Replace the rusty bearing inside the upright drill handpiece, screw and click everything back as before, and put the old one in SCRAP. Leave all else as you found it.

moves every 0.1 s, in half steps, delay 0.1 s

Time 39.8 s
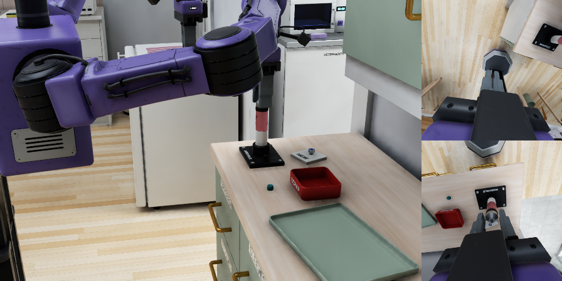C521 R527586523500600500489500599034e506544442 L486567570500600500529500404006e417509617

R500498500500644500500
R500498500500642500500e486452501
R500500500500642500500
R500500500500642500500e482454503
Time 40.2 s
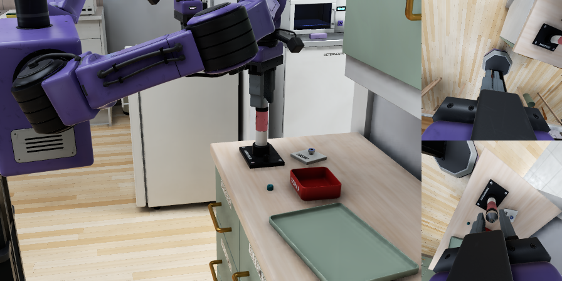C521 R527586523500600500568500573034e504535442 L486567570500600500529500404006e417509617

R500500500500642500500
R500498500500644500500e479454508
R500498500500644500500
R500500500500642500500e476454511
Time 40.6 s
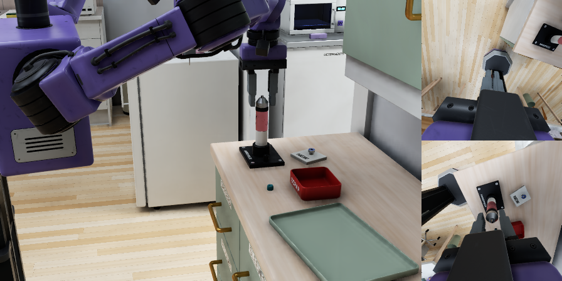C521 R527586523500600500600500497034e500527443 L486567570500600500529500404006e417509617

R500500500500642500500
R500500500500642500500e472454516
R500500500502644499500
R500500500502638499500
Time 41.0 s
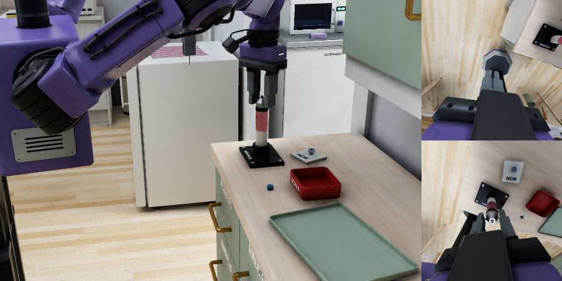C521 R527587523500600500563500422034e496518446 L486567570500600500529500404006e417509617

R499498498500618500500e470462520
R499498498501592502466
R500500500501556502500
hold
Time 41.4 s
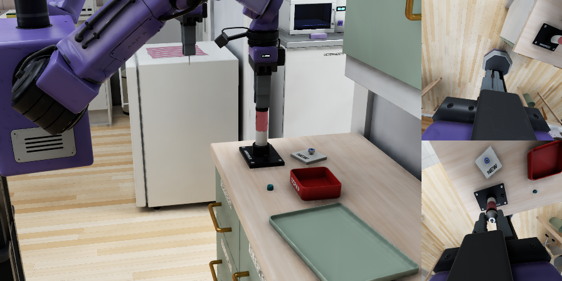C521 R527587523500600500501500400026e491511450 L485567570500600500529500404006e417509617

R500500500500508500500
R500500500500494500500
R500500500500450500500
R500500500500402500500e526532478
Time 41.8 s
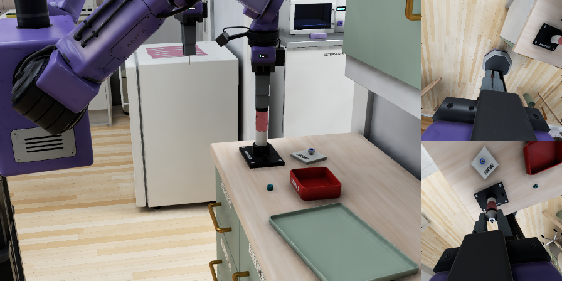C521 R527587523500600500496500400026e490510451 L486567570500600500529500404006e417509617

R500500500500366500500
R500500500500354500500e537552472
R500500500500352500500
R501500502500352500500e533556477
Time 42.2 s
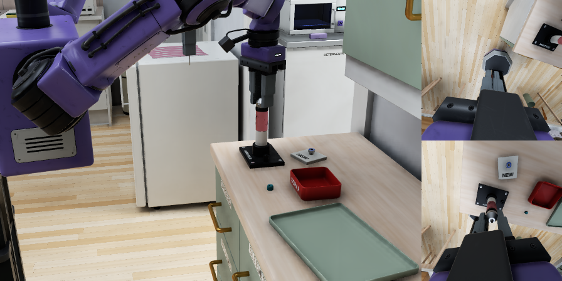C521 R527586523500600500567500426026e494516447 L486567570500600500529500404006e417509617

R500500503500350500500
R500500503500350500500e528556484
R500500503500350500500
R498498501501352502500e523556488
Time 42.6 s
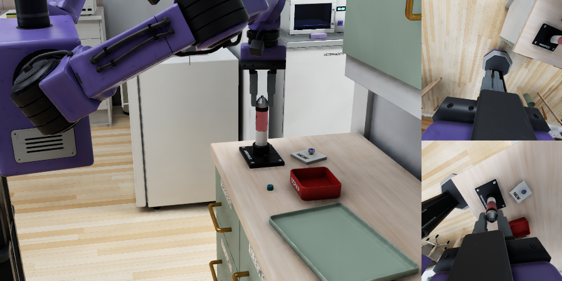C521 R527586523500600499600500505026e500525444 L486567569500600500529500404006e417509617

R498498501501352502500
R498498501501350502500e520556493
R497498502500350500500
R497498502500350500500e516556498
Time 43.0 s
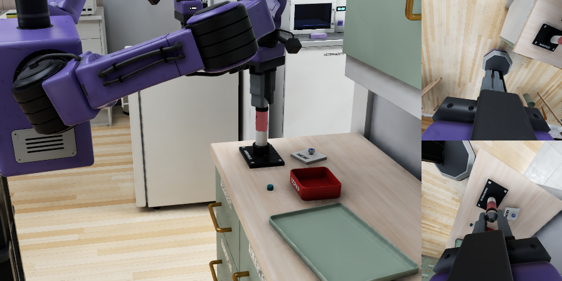C521 R527586523500600500558500581026e503535442 L486567570500600500529500404006e417509617

R497498502500350500500
R497498500500350500500e514556505
R497498500500350500500
R497498500500350500500
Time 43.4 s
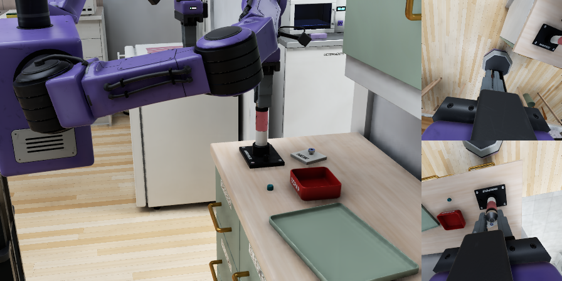C521 R527586523500600500473500596026e506544442 L486567570500600500529500404006e417509617

R497498500500350500500e507552510
R497496500500350500500
R497494500500352500500e505556516
R497494500500360500500
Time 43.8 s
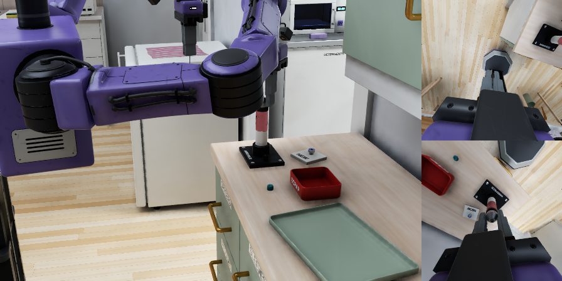C521 R527586523500600500408500539026e507553444 L486567570500600500529500404006e416509617

R499498498500400500500
hold
hold
hold
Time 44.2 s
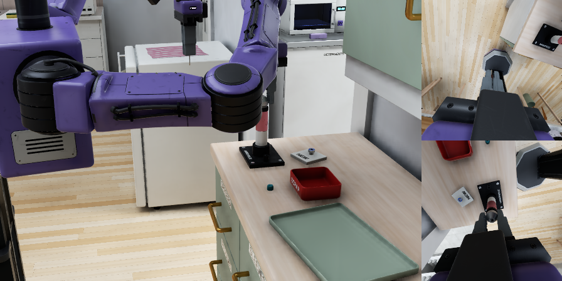C521 R527585523500600501401500485026e508559446 L486567570500600500529500404006e416509617

hold
R499502498
R499506498500500500510
R499506498500500500508
hold
R500500500
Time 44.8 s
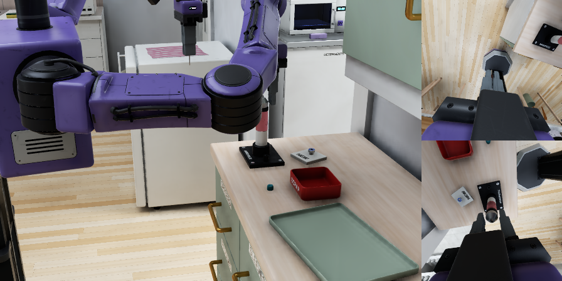C521 R527586523500600501401500485034e508560446 L486567570500600500529500404006e416509617

hold
R500506500
R500510500
R500516500
R500516500
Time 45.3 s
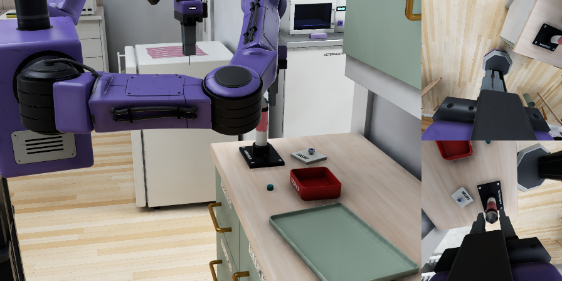C521 R527587523500600501401500485034e508560446 L486567570500600500529500404006e416509617

hold
hold
hold
R500500500500500500466
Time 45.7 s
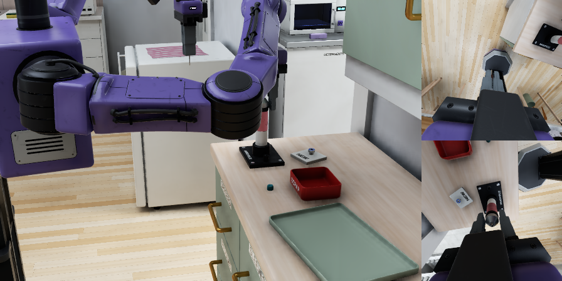C521 R527589523500600501401500485034e508562446 L486567570500600500529500404006e416509617

hold
hold
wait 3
R498492501500506500500
R498484501500512500500
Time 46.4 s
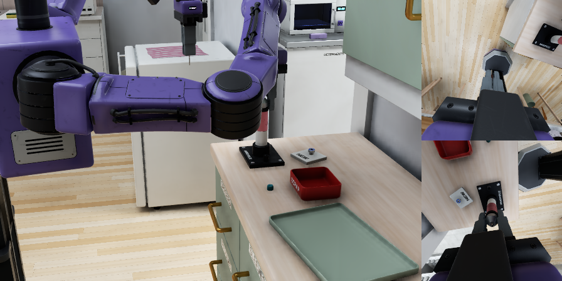C521 R527589523500600501401500485027e508562446 L486567570500600500529500404006e416509617

R499468498500522500500
R499454498500528500500
R499432498500532500500e498442504
R500416500500534500500e496428511
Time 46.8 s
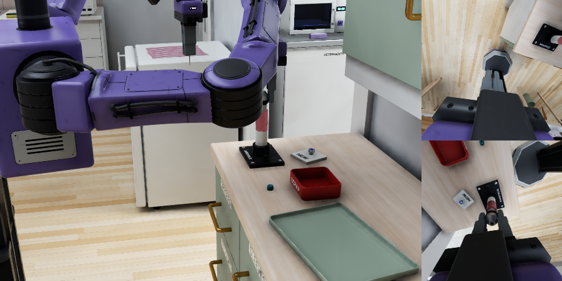C521 R527583523500600500400500498027e508557445 L486567570500600500529500404006e416509617

R500398500500534500500e490416510
R500388500500534500500
R500376500500534500500e471382514
R499368498500534500500e460380517
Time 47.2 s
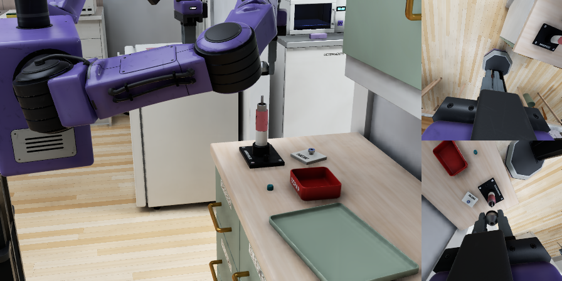C521 R527566523500600500402500518027e506543447 L486567570500600500529500404006e417509617

R497364500500534500500
R497366500500534500500e443388531
R493376500500536500500
R487392500499540498500
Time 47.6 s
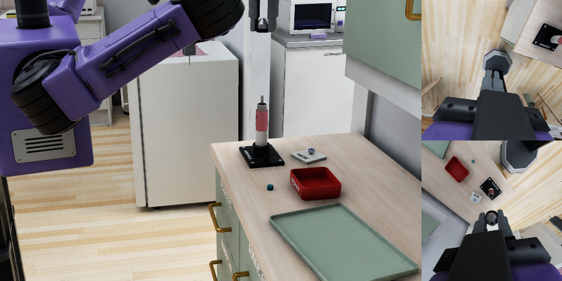C521 R527543523499600500408500538027e498523451 L486567570500600500529500404006e417509617

R476424501500562497500e438422517
R463456501502588499500
R446496501502614499500
R431530502501628502500
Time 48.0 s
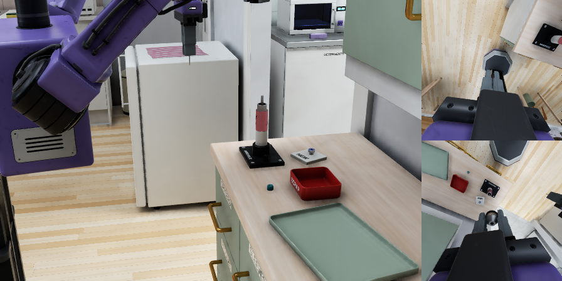C521 R522531523501600500430500572027e488509454 L486567570500600500529500404006e417509617

R424562502501634502500e459464456
R422582503501632502500e464472459
R438592507501614502500e474480472
R458596511500594503500e482486489
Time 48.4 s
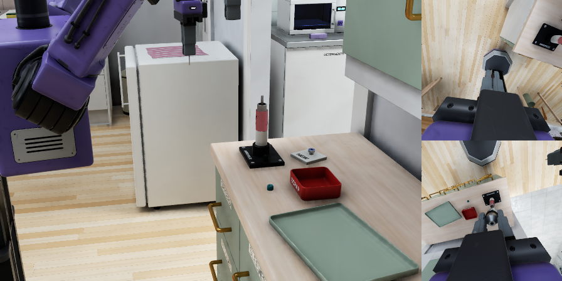C521 R509541523501600500502500600027e480501447 L485567570500600500529500404006e417509617

R490596517500590503500e491492512
R520596523500598500500e496496531
R550596527500614500500
R571596531500626500500
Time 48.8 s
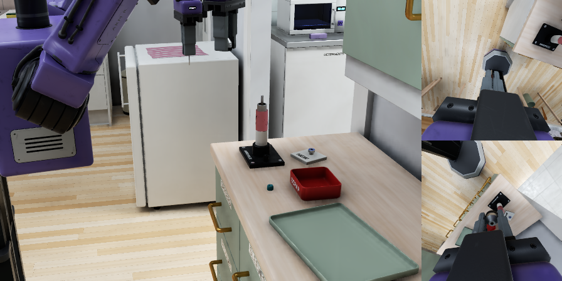C521 R508558527500600500556500583027e478499448 L485567570500600500529500404006e417509617

R585594533502634499500
R590594533500636497500
R591594534500638497500
R591594534500638497500
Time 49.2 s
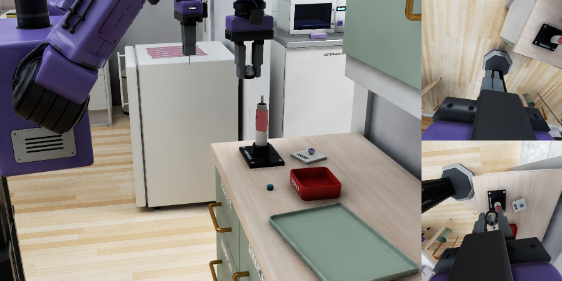C521 R522575532499600500598501517027e478501461 L486567570500600500529500404006e417509617

R591594534502638499500
R590596533502638499500
R580600530502638499500e533582577
R568604527500634497500e537586562
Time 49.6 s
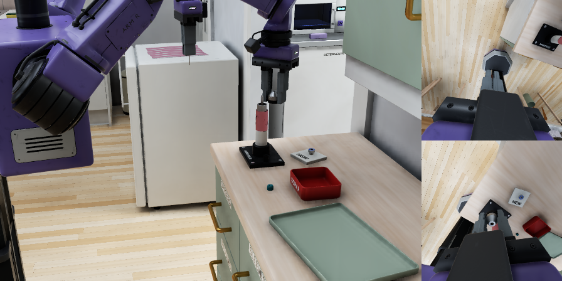C521 R538591538499600500579500439027e482511477 L486567570500600500529500404006e417509617

R551604521500616497500e537584542
R538600517502594499500e534578529
R523588510502568499500e529564516
R509574506500548500500
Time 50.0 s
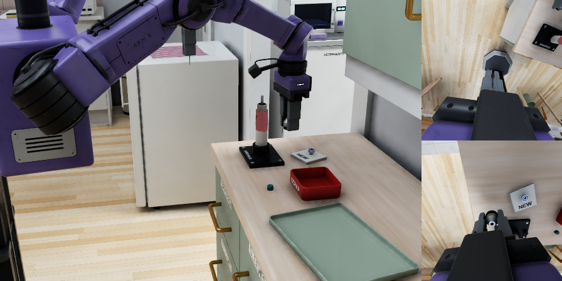C521 R546609541500600500524500403027e488525486 L486567570500600500529500404006e417509617

R501554502500532500500
R498536501500522500500
R498518501
R498506501500506500500
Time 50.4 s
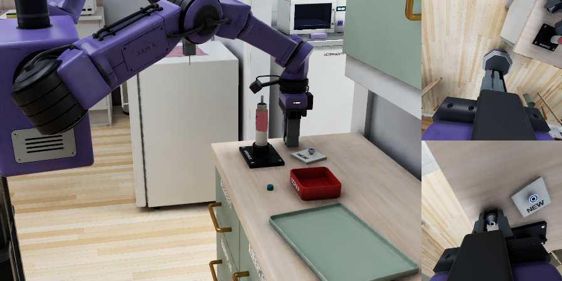C521 R547618542500600500504500400027e490532488 L486567570500600500529500404006e417509617

hold
hold
hold
R500502500500500500511
hold
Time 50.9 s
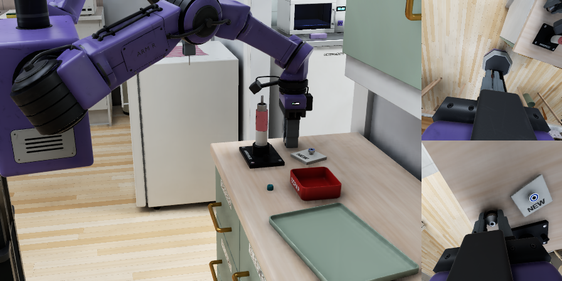C521 R547618542500600500502500400027e490532488 L485567570500600500529500404006e417509617

hold
hold
R500492500
R500480500
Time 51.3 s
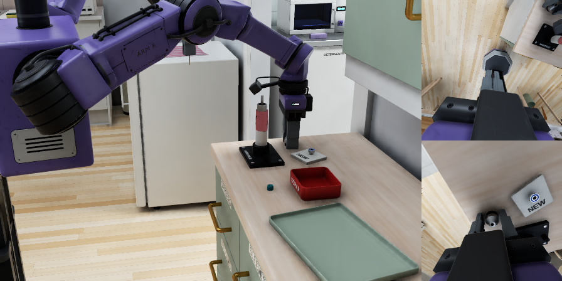C521 R547618542500600500502500400038e490532488 L486567570500600500529500404006e417509617

R500458500
R499438498
R499418498
R498398497500502500500
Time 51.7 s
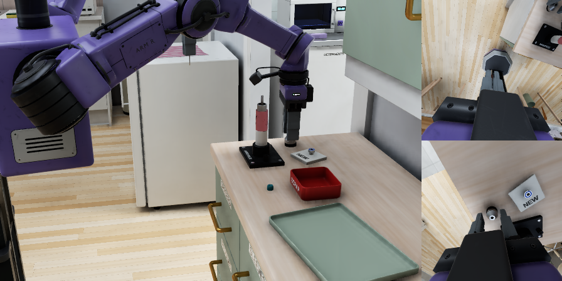C521 R547611542500600500502500400038e489529487 L486567570500600500529500404006e417509617

R491388492500508500500
R482386483500514500500
R470394473500524500500
R458400461501530502500
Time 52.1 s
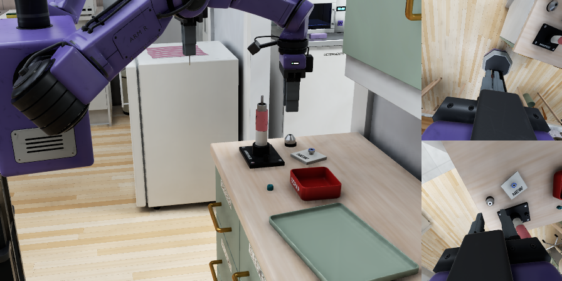C521 R545592540501600500497500400038e486520485 L486567570500600500529500404006e417509617

R447408450500536503500
R438416441500538503500
R434434439498538501500e434422449
R438458444500538500500e438436454
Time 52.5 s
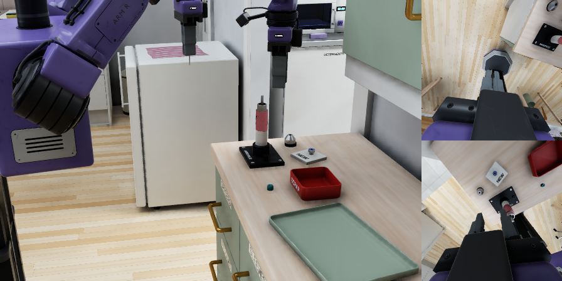C521 R537576532500600500476500403038e476506478 L486567570500600500529500404006e417509617

R449490453500536500500
R462520463500530503500
R476550475500522503500
R487578490
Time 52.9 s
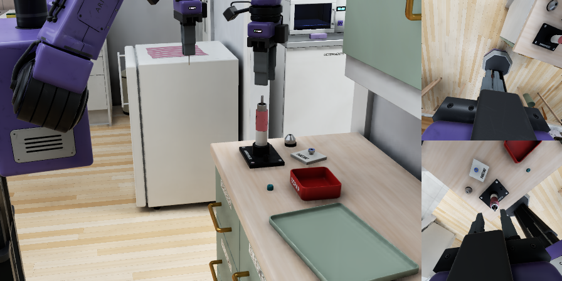C521 R528575524501600501457501410038e467497471 L485567570500600500529500404006e417509617

R495588496
R499582498
R502564499
R499546498
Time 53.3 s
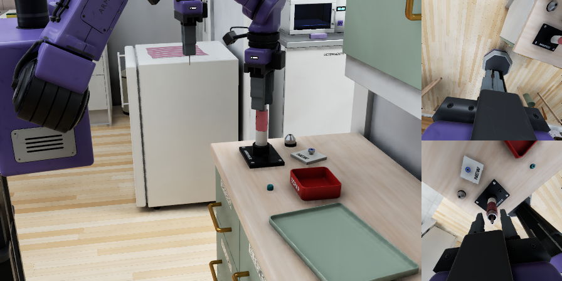C521 R527589523500600500454500411038e468498473 L486567570500600500529500404006e417509617

R500528500
hold
hold
hold
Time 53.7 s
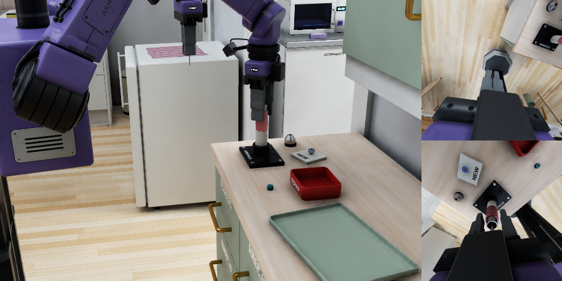C521 R527594523500600500454500411038e470500475 L486567570500600500529500404006e417509617

R500500500500500500462
hold
hold
hold
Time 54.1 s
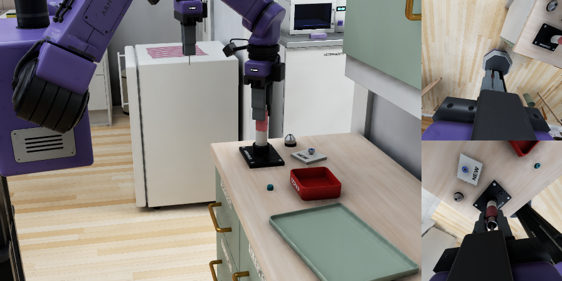C521 R527594523500600500454500411026e470500475 L485567570500600500529500404006e417509617

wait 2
R500500500500450500500
R500500500500402500500
R500500500500364500500
R500500500500354500500
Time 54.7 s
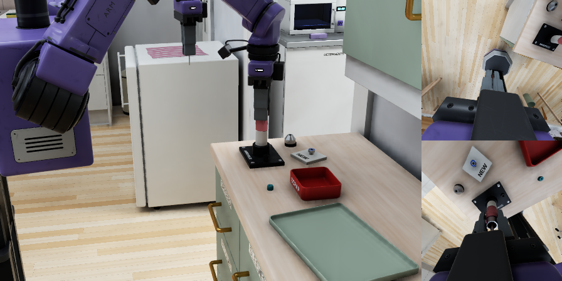C521 R527594523500600500486500401026e472500473 L485567570500600500529500404006e417509617

R500500500500350500500e550520440
R500500500500352500500
R500500500500352500500
R500500500500352500500
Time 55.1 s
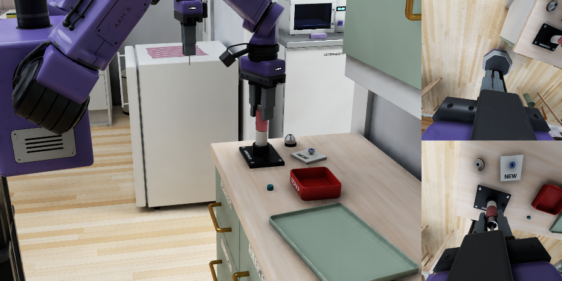C521 R527594523500600500568500427026e480503463 L486567570500600500529500404006e417509617

R500500500500352500500e547538449
R498500501500352500500
R498500501500352500500
R498500501500352500500
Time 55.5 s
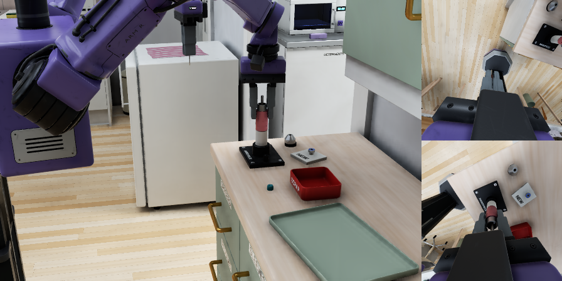C521 R527594523500600500600500507026e488509455 L486567570500600500529500404006e416509617

R498500501500352500500e539550463
R498498501500352500500
R498498501500352500500
R498498501500352500500e532552473
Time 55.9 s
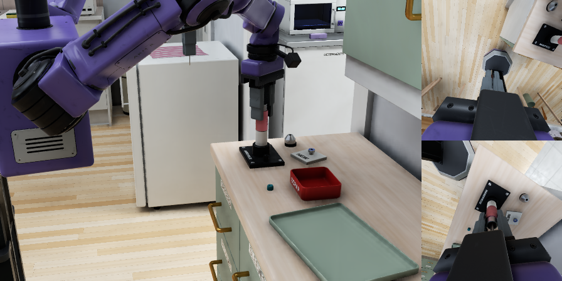C521 R527594523500600500557500582026e495517448 L486567570500600500529500404006e416509617

R498498501500352500500
R498498501500352500500
R498498501501352502500e524552482
R500498500500352500500
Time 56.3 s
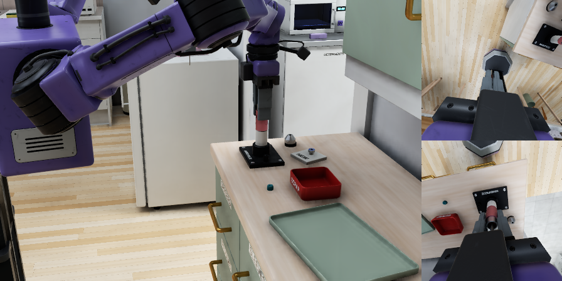C521 R527594523501600500472500596026e500526444 L486567570500600500529500404006e417509617

R500498500500352500500
R500498500500352500500e518552491
R500498500500352500500
R500498500500358500500
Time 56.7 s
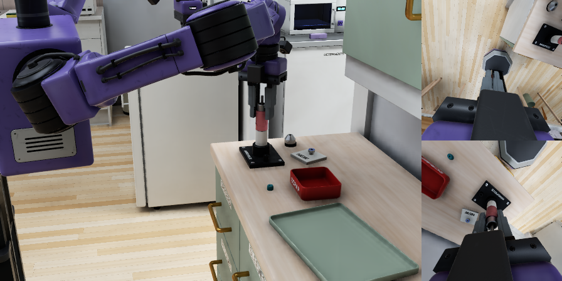C521 R527594523500600500408500539026e503534442 L486567570500600500529500404006e417509617

R500498500500400500500
R500498500500448500500
hold
hold
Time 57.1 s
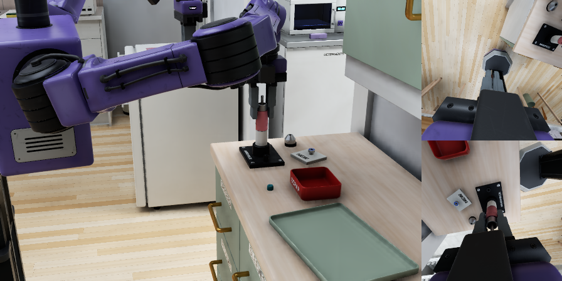C521 R527594523500600500401500485026e505540442 L486567570500600500529500404006e417509617

hold
R500498500500548500510e497490500
R500498500500596500508
R500500500500630500500
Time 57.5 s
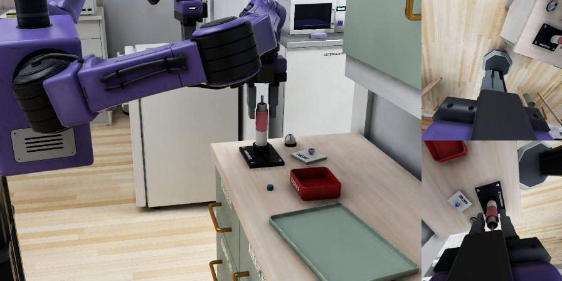C521 R527594523500600500400500499035e505540442 L486567570500600500529500404006e417509617

R498500501500640500500e485454506
R497500500500642500500
R497500500500642500500
R500500500500642500500e480454510
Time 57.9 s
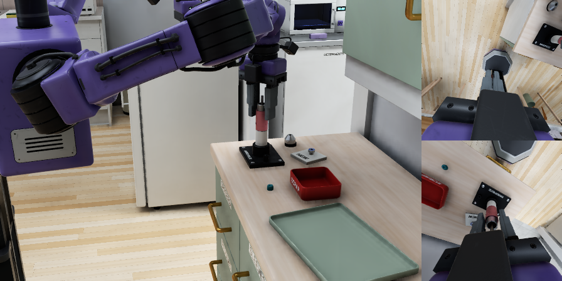C521 R527594523500600500432500573034e503532443 L486567570500600500529500404006e417509617

R500498500500642500500
R500498500500644500500
R500498500500644500500e475452516
R500500500500644500500
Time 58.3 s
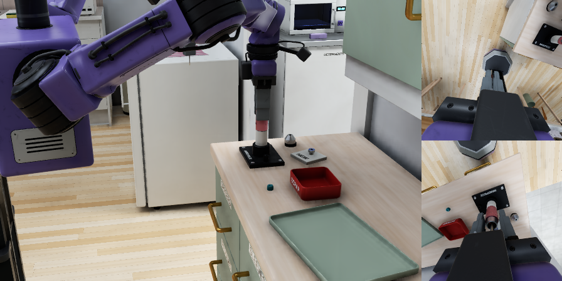C521 R527594523500600500510500599034e499524445 L486567570500600500529500404006e417509617

R500500500501642502500
R500500500500642500500
R500498500500642500500e466456528
R500498500500642500500
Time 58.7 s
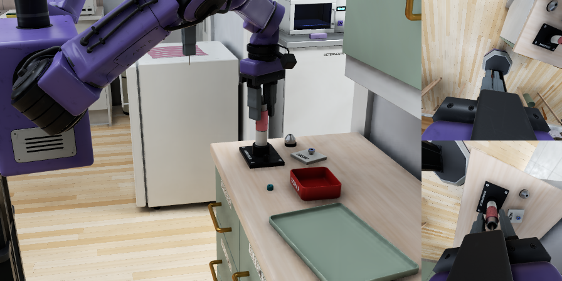C521 R527594523500600500582500557034e494516449 L486567570500600500529500404006e417509617

R500500500500642500500
R500500497500642500500
R502500499500644500500e459462541
R500498500500644500500
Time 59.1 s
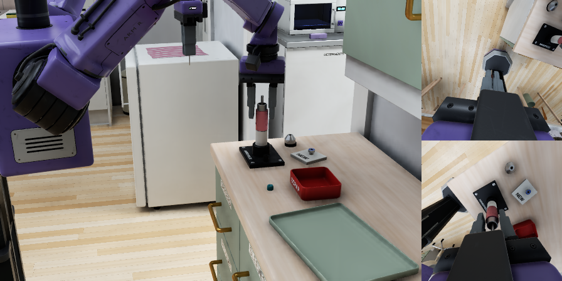C521 R527594523500600500597500476034e487508456 L486567570500600500529500404006e417509617

R500498500500642500500
R500498500500642500500
R500500500500638500500
R500500500500618500500
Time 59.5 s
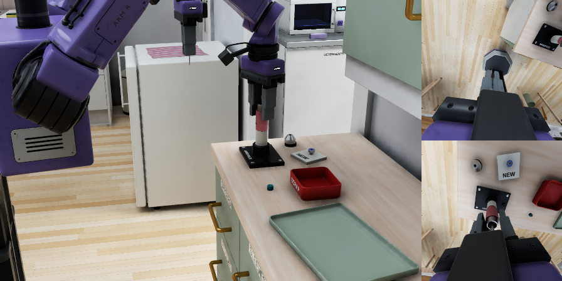C521 R527594523500600500545500411034e479502464 L486567570500600500529500404006e417509617

R500500500500592500466e474492529
R500498500500556500500
R500500500
hold
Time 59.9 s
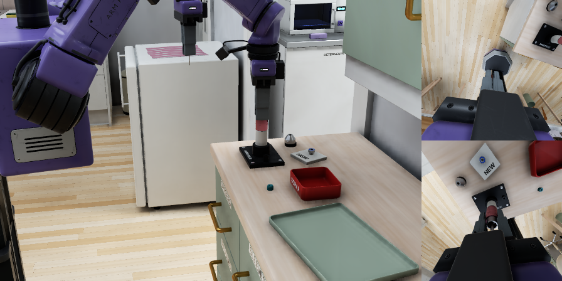C521 R527594523500600500495500400026e474501470 L486567570500600500529500404006e417509617

R500500500502492499500
R500500500500450500500
R500500500500402500500
R500500500501368502500
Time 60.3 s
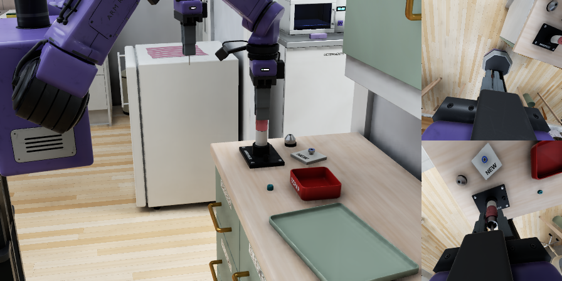C521 R527594523500600500509500400026e474501469 L485567570500600500529500404006e417509617

R500500500501354502500
R500500500500352500500
R500500500500352500500e551534444
R498500501500352500500
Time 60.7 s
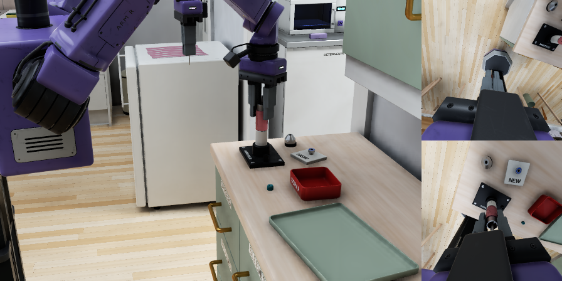C521 R527594523500600500581500442026e482504461 L486567570500600500529500404006e417509617

R498500501500350500500
R498500501500350500500
R498500501500350500500e541550459
R498498501500350500500
